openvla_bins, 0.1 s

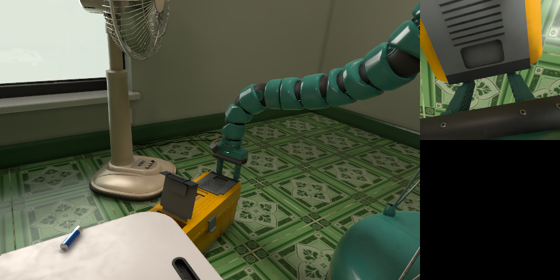R 59 135 1044, -10 94 32, -83 -26 49, 54. Camera 663, 5 -92 -39

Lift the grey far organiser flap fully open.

128 128 128 128 128 128 83
